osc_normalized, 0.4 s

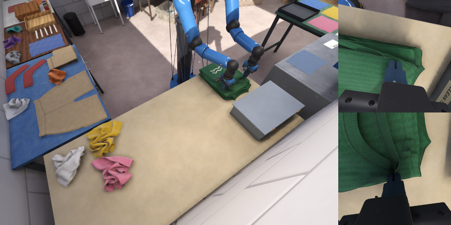R 578 -127 880, -1 0 -100, 100 1 -1, 3. L 573 102 879, 0 0 -100, 100 1 0, 2. Base. Camera 1033 -829 1792, -47 23 -85, 52 85 -6

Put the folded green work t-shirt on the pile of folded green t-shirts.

[0.110, 0.016, -0.003, -0.004, 0.022, -0.001, 0.99, 0.101, 0.009, -0.004, 0.006, 0.034, 0.001, 0.94, 0.000, 0.000, 0.000]
